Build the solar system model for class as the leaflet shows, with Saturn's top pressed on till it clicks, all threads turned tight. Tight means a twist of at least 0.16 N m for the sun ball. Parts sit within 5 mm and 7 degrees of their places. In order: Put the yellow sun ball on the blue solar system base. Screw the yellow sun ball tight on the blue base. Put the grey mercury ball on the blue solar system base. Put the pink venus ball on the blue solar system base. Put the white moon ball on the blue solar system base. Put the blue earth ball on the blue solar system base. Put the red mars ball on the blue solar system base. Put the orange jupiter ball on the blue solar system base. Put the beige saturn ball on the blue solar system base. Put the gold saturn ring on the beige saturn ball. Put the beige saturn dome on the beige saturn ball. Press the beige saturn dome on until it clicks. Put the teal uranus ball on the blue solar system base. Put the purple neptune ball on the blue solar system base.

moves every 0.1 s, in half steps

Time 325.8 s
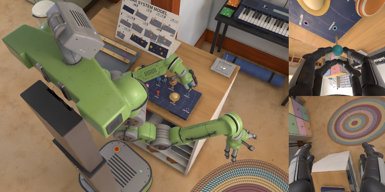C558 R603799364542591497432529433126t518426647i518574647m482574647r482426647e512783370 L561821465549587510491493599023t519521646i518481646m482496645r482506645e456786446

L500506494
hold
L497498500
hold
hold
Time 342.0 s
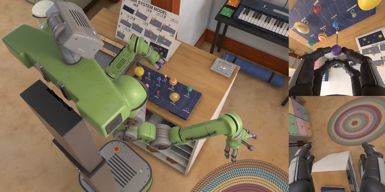C558 R603799364542591497432529433126t518426647i518574647m482574647r482426647e512783370 L518799485548585523458499591022t518518646i518479645m482495645r482505645e431793447

L570500417498526499500
L568506416498524499500
L568512416498524499500
L567518418500522497500
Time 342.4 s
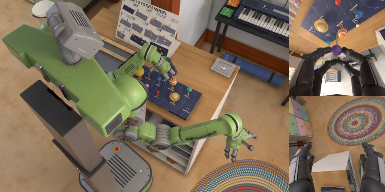C558 R603799364542591497432529433126t518426647i518574647m482574647r482426647e512783370 L533800467551585514475499597022t518518646i518479645m482495645r482505645e439791444

L566530419500522497500
L563540422498520499500
L559550427498518499500
L554560433500516497500
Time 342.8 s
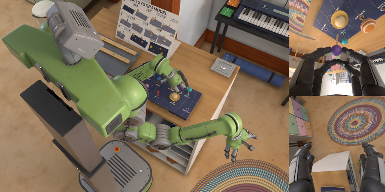C558 R603799364542591497432529433126t518426647i518574647m482574647r482426647e512783370 L547808451552585507489499599022t518518646i518479645m482495645r482505645e446790441

L546568442500514497500
L538568451498510499500
L526558469498506499500
L514546483500504497500
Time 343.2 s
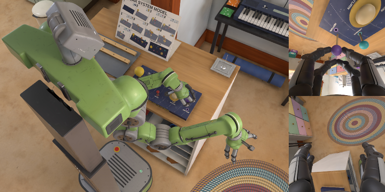C558 R603799364542591497432529433126t518426647i518574647m482574647r482426647e512783370 L556822440552585502496499600022t518518646i518479645m482495645r482505645e449791438

L505528494
L501512498
hold
hold
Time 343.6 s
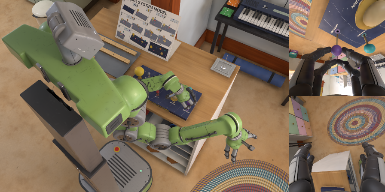C558 R603799364542591497432529433126t518426647i518574647m482574647r482426647e512783370 L557826439553585502497499600022t518518646i518479645m482495645r482505645e449791438

hold
hold
hold
L489500501497500500500
L483502501
